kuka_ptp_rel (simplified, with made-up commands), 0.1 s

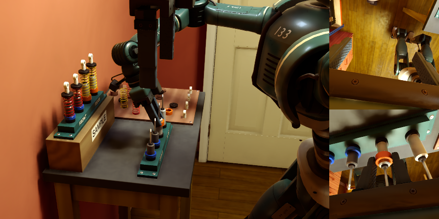R joints 94 21 -106 86 -65 88 -121, 408 -75 72, -41 -3 -91, 4 -100 1, 29. L joints 1 121 31 104 130 -108 29, 316 365 388, 0 0 -100, 0 -100 0, 110. Torso joints 405. Base. Camera 218 835 547, 17 -89 -43, -98 -19 1

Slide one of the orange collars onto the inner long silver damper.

R: PTP_REL {A1 -0.76, A2 -0.19, A3 -0.31, A4 -0.21, A5 -0.57, A6 -0.65, A7 -0.09}
R: GRIP(23.8)
